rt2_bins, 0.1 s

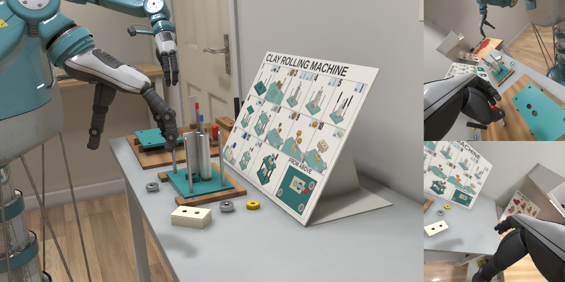R 439 -228 212, 0 0 -100, 100 0 0, 96, tips 15 -12 123, 21 106 124, 4 106 125. L 314 414 192, 3 -1 -100, -50 87 -3, 18, tips 15 -30 124, 24 -63 125, 6 -63 125. Base. Camera 679 -814 393, -20 94 -29, 98 18 -8

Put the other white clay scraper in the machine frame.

0 128 128 128 128 128 128 0 128 128 128 128 128 128 128 128 128 131 146 129 128 128 128 208 128 128 128 128 128 128 128 128 128 128 128 128
